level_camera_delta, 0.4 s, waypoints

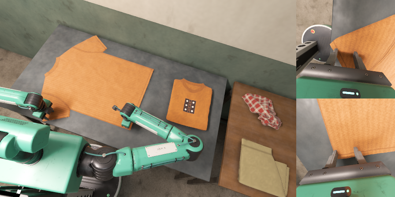R -29 1158 367, 0 100 1, 31 -1 95, 51. L -527 1160 407, 0 100 0, 32 0 95, 49. Base. Camera 1175, 7 90 42, 100 -8 0

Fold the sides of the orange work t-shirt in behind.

R501505500501500499497 L501503500
